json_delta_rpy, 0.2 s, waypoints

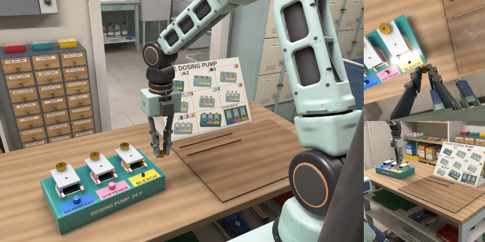R 474 111 155, -1 0 -100, -4 -100 0, 18. Base. Camera -201 415 635, 78 -42 -46, -46 -89 3

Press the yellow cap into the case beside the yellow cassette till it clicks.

{"arm": {"position": {"x": 17.3, "y": 42.2, "z": -16.1}, "rotation": {"roll": 0.5, "pitch": -0.3, "yaw": 6.5}, "grip": 0.00}}
